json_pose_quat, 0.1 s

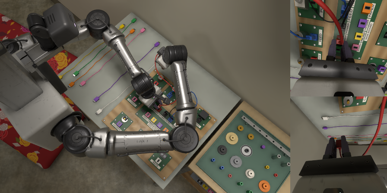R 540 -143 175, 8 43 -90, -99 -10 -14, 17. L 402 -265 74, 17 -41 -89, -99 -10 -14, 17. Base. Camera 106 -503 1185, 24 25 -94, 75 -66 1
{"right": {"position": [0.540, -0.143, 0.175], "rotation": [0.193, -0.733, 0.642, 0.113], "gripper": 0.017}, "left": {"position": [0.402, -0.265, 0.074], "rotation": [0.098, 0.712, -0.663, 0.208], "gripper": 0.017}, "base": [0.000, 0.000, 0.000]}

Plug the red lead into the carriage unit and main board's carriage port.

{"right": {"gripper": 0.000}, "left": {"position": [0.402, -0.265, 0.075], "rotation": [0.097, 0.713, -0.663, 0.207], "gripper": 0.000}}
